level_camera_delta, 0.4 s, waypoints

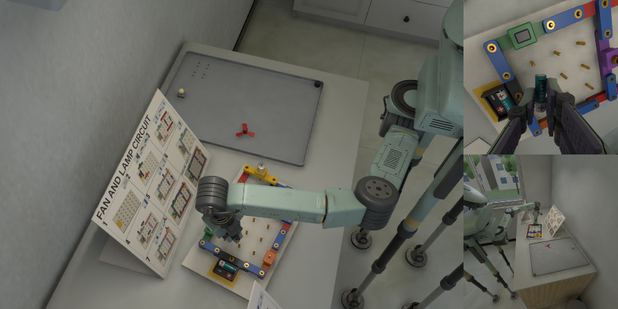R 33 1131 544, 20 97 10, 73 -22 65, 13. Base. Camera 1227, 2 82 58, 100 -3 0

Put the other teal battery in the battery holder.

R490501460501478498495 B500500500
